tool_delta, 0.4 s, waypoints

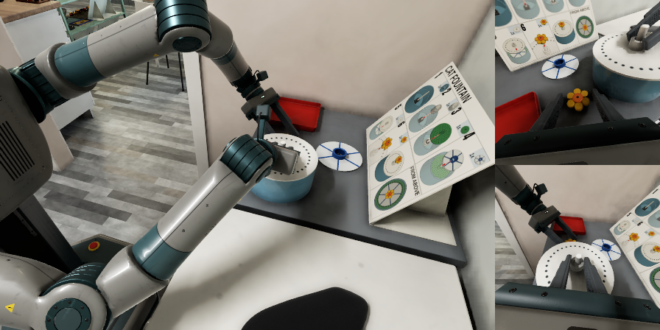R 100 445 555, 36 52 77, 90 0 -43, 31. L 142 530 712, 62 60 -51, -63 0 -77, 71. Base. Camera 552, 2 67 74, 100 -3 0

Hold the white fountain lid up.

R542501472500500500469 L512500483500500500500 B500500500
